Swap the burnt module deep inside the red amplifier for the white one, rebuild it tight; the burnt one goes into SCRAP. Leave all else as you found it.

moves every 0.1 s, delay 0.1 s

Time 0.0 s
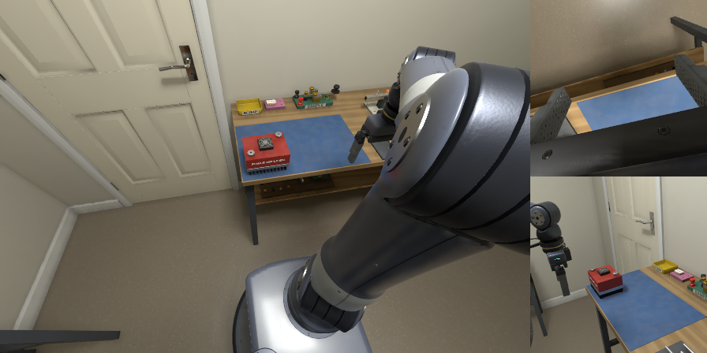C553 R572606345499600500401499483110e535526271

hold
B503498500
B511494500
B523489500
B534483500
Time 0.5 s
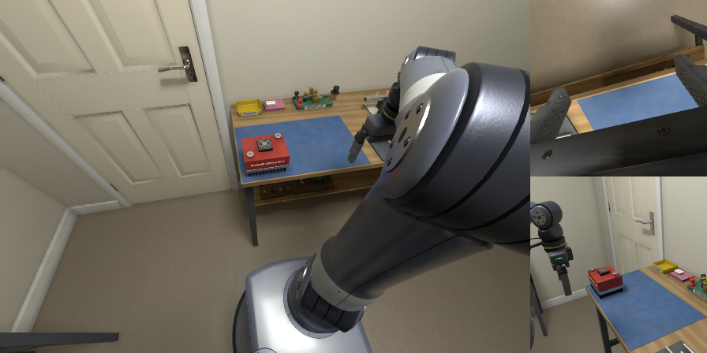C553 R573604348499600501401500485110e534524274

B542479500
B549475500
B554472500
B557471500
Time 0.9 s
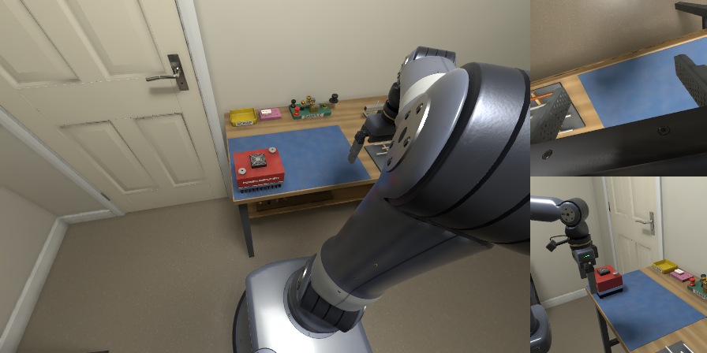C552 R573603351499600500402499482110e535523274

B556471500
B555472500
B551474500
B544478500
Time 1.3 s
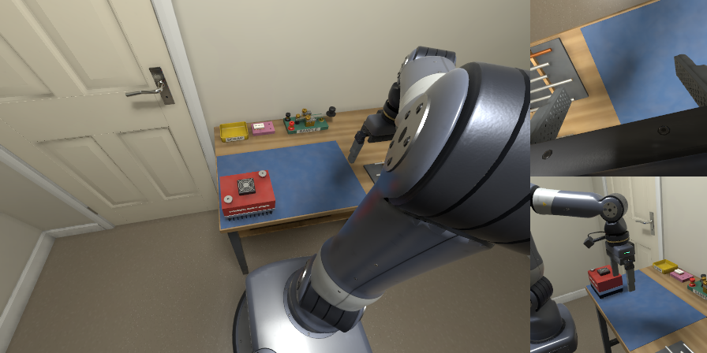C553 R571604348499600500401499484110e533524275

B535482500
B526487500
B515493500
hold
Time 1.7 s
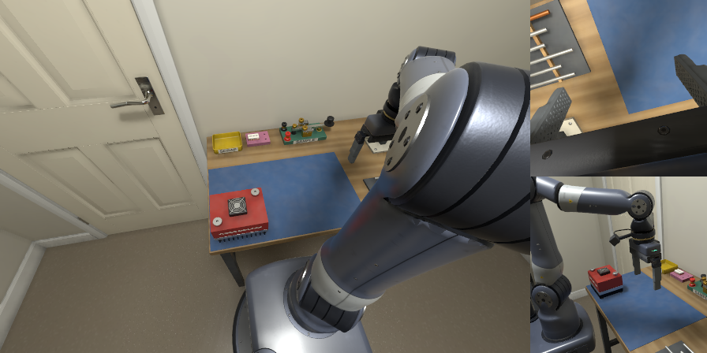C553 R573605346499600500402499482110e536525271

hold
hold
hold
hold
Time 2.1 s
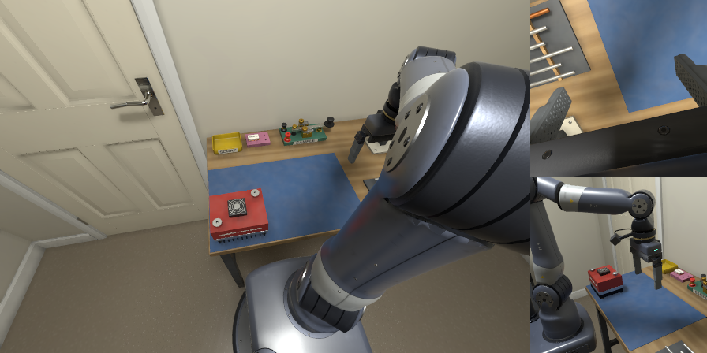C553 R573605346499600500402499482110e536525272

R494501498500513500460
R486502495500526499460
R471503490500533499460
R456503485500536500460
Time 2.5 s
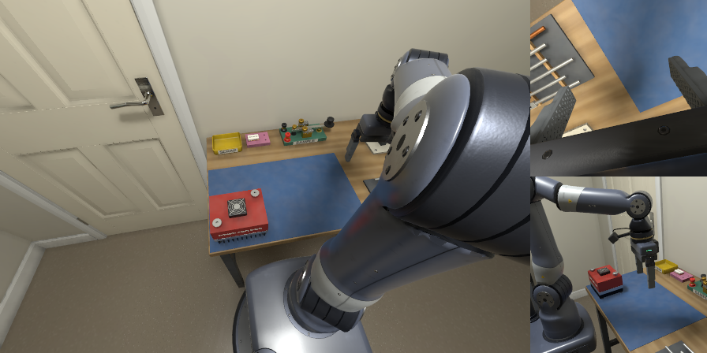C553 R569606344500600500400500507095e535525270

R449503482500533500460
R448504482501529500460
R449504483501526501466
R449504483500524501500
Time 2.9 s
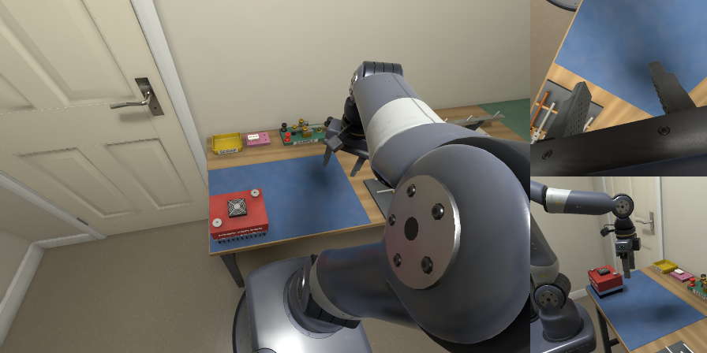C553 R547607337501600500415500552059e532526257

R449504483500522501500
R449505483500521501500
R448505483500522501500
R448505483500522501500
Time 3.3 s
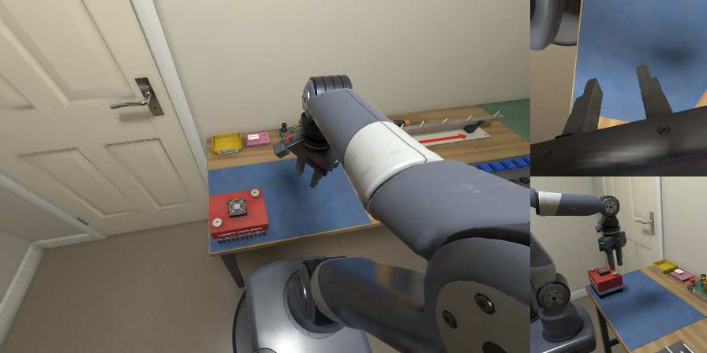C553 R524609329501600500437500578038e536527249

R449506483500521501500
R449506484500521501500
R448507484500522501500
R447508483500524502500
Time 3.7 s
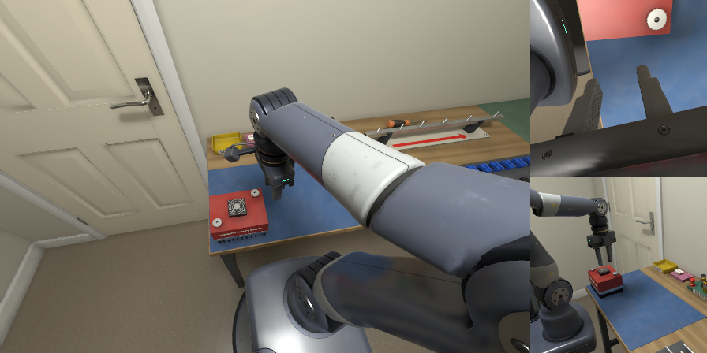C553 R502612321501600500465500594038e542527251

R448510484500525502500
R449511484500527501500
R450515485500531501500
R455518486500533501500
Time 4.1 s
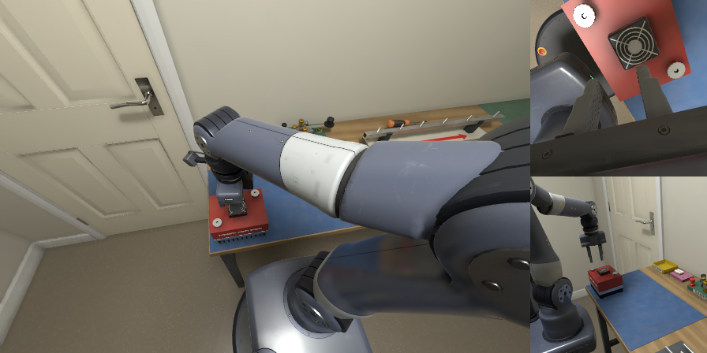C553 R480617314501600500504500600038e540525261

R469518490500525501500
R483517495500514501500
R493510499500506501500
hold
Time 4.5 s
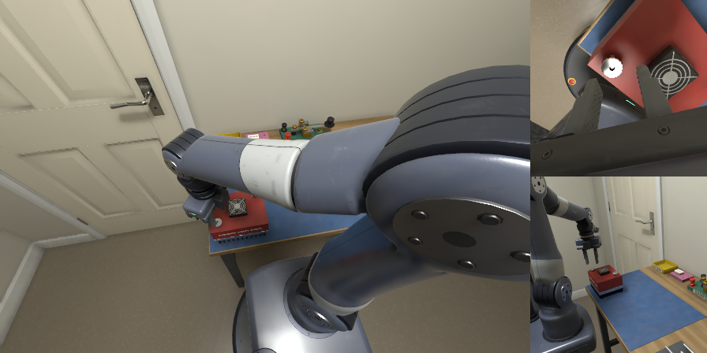C553 R468624310501600500535500594038e531525269

hold
hold
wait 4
R501509497500499500500
R500518494500498500500
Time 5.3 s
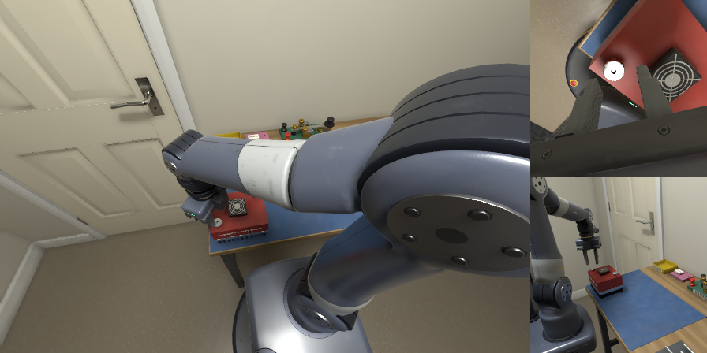C553 R468624310500600500535500594038e531525269

R499520496500498500500
R500517499
R500510500
R501504500
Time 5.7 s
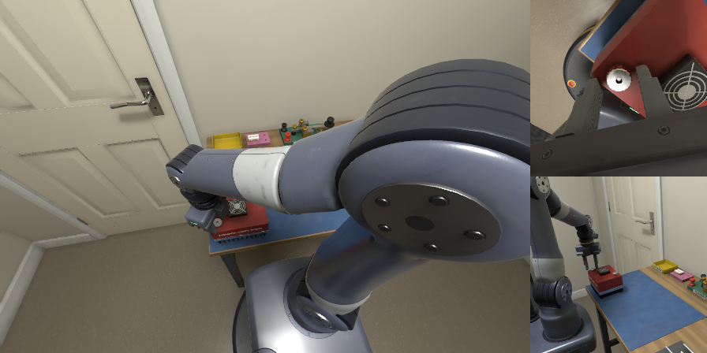C553 R468632308500600500533500594038e527525271

hold
hold
R501499500500500501481
hold
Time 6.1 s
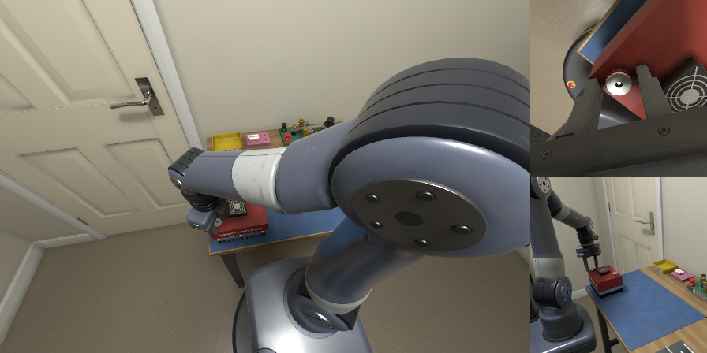C553 R468633308500600500533500594038e526525272

R500500500500500500500
R500500500
hold
R500500500500500500494
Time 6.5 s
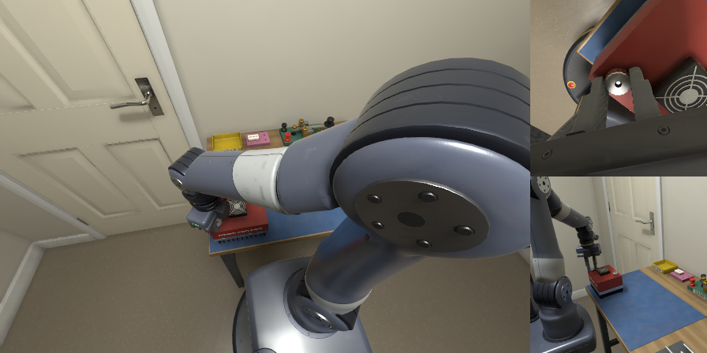C553 R468633308500600500533500594025e527525272

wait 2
R501500500500475500500
R501500500500450500500
R501500500500440500500
R501500500500441500500
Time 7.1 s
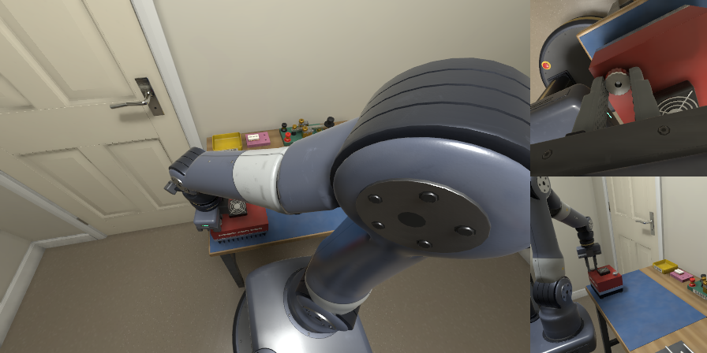C553 R468633309500600500486500599025e527525271

R501500500500440500500
R501500500500440499500
R501500499500440499500
R501500499500440499500
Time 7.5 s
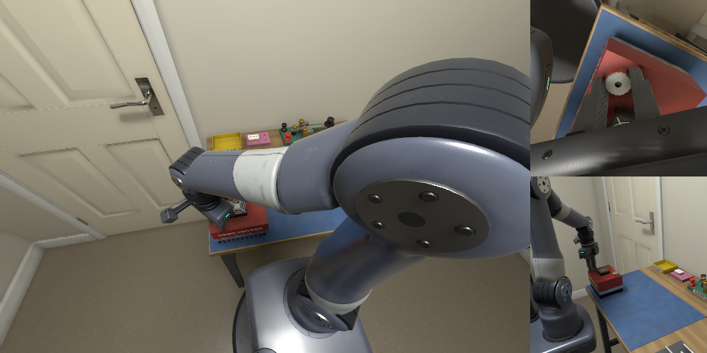C553 R468633309500600500414500551025e527525271

R501500499500440499500
R501500499499440499500
R501500499499440499500
R501500498500441499500
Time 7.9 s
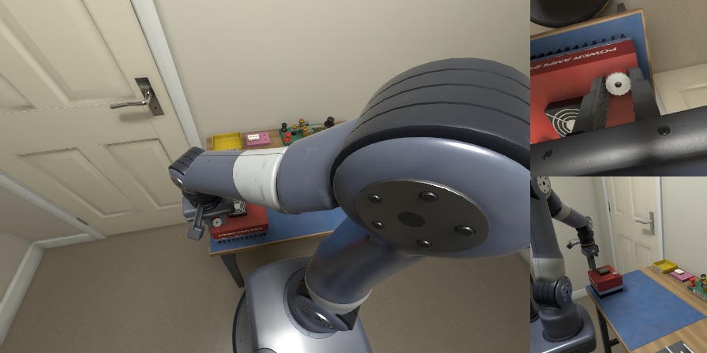C553 R467633309499600500406499465025e527525271

R501500498500439499500
R502500498500440499500
R502500498500441499500
R502500498500440499500
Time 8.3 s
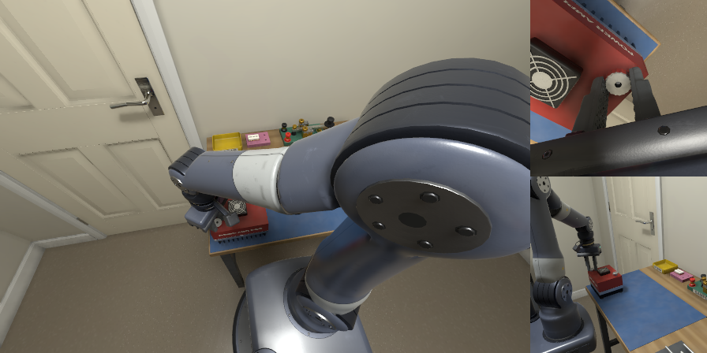C553 R467633309499600500469500405025e527525271

R502500499500440499500
R502500499500440499500
R502500499500440499500
R503500499500439499500
